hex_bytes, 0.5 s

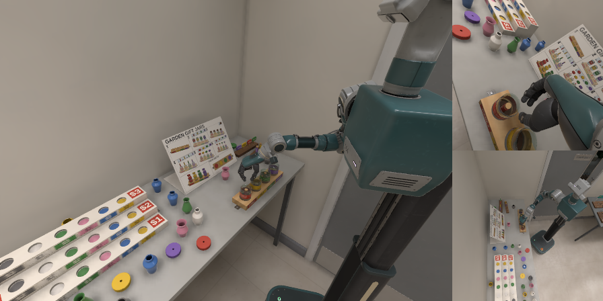R 125 650 805, -1 100 0, -100 -1 8, 18, tips 14 30 125, 23 63 126, 6 63 126, -10 41 57, -22 41 52. Base. Camera 780, 2 53 85, 100 -3 0

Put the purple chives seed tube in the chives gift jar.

26F7297C67FE7F1B14CDE80C7FF8008008008008008008008017F484080F7E3844800800800
